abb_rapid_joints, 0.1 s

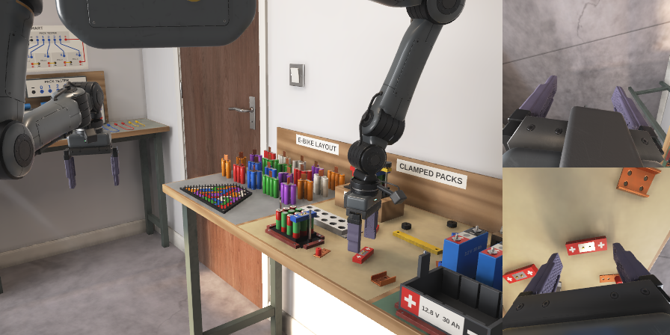R joints 27 82 -113 109 -4 -26 52, 77 -444 44, 1 0 -100, -69 73 0, 85. L joints -27 7 -13 130 0 -102 15, 261 187 184, 0 0 -100, 0 -100 0, 94. Torso joints 722. Base. Camera -907 2 523, 95 -17 -27, -18 -98 -2
T_ROB_R: MoveAbsJ [26.8,81.7,-112.8,108.8,-4.3,-26.0,51.8], vmax, fine, tool0;
T_ROB_R: g_MoveTo 84.5;
T_ROB_L: MoveAbsJ [-27.1,7.1,-13.4,129.6,0.0,-101.7,15.1], vmax, fine, tool0;
T_ROB_L: g_MoveTo 94.0;
Set_torso [721.9];
Set_base [0.0,0.0,0.0];

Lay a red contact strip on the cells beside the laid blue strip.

T_ROB_R: MoveAbsJ [26.6,81.7,-112.6,108.7,-4.5,-26.0,52.6], vmax, fine, tool0;
Set_base [0.1,0.0,0.0];
